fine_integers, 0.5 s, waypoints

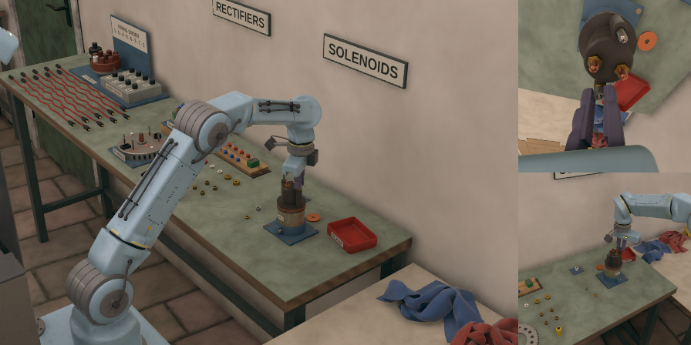R 662 60 164, 0 0 -100, 86 50 0, 11. Camera -400 -1164 1080, 53 70 -48, 79 -61 -1
66155,5974,16435,-15656,-27234,45,1117

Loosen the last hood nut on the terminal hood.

65672,6156,16445,1092,-31372,50,671
